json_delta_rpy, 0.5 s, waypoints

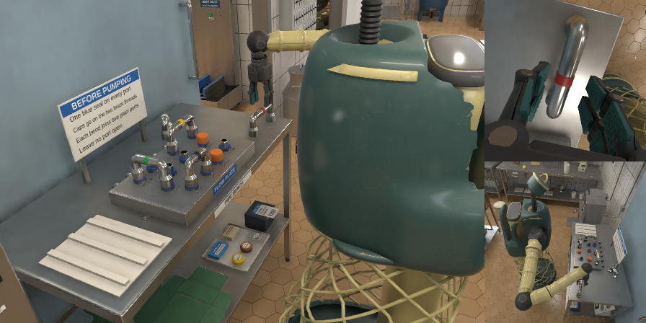R 440 -551 117, -1 0 -100, -97 26 1, 50. Base. Camera 50 925 750, 27 -81 -51, -96 -28 -6

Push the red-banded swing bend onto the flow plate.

{"arm": {"position": {"x": 0.8, "y": 1.4, "z": -49.5}}}
